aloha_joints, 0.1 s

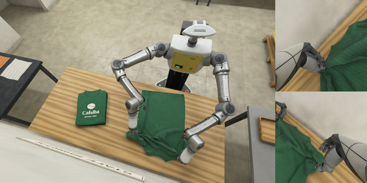R joints 72 67 -69 104 66 -57 53, 730 -262 150, -2 9 -100, 99 15 -1, 53, tips 13 16 134, 24 85 135, 6 86 135, -11 86 131. L joints 68 31 -60 69 52 -59 35, 838 110 48, 0 0 -100, -95 30 0, 0, tips 17 -42 135, 26 -57 136, 6 -56 137, -12 -52 132. Torso joints 638. Base. Camera 939 -128 1220, -42 -18 -89, -28 96 -6
[1.180, 0.545, -1.039, 1.204, 0.904, -1.033, 0.609, 0.00, 0.017, -0.042, 0.135, 0.026, -0.057, 0.136, 0.006, -0.056, 0.137, -0.012, -0.052, 0.132, 1.250, 1.166, -1.204, 1.814, 1.148, -0.995, 0.929, 0.51, 0.013, 0.016, 0.134, 0.024, 0.085, 0.135, 0.006, 0.086, 0.135, -0.011, 0.086, 0.131, 0.638, 0.000, 0.000, 0.000]

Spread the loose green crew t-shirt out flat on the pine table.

[1.178, 0.578, -1.057, 1.225, 0.895, -1.038, 0.667, 0.00, 0.024, -0.088, 0.109, 0.019, -0.032, 0.123, 0.005, -0.038, 0.127, -0.012, -0.052, 0.132, 1.250, 1.165, -1.204, 1.814, 1.148, -0.996, 0.929, 0.52, 0.013, 0.016, 0.134, 0.024, 0.085, 0.135, 0.006, 0.086, 0.135, -0.011, 0.086, 0.131, 0.638, 0.000, 0.000, 0.000]
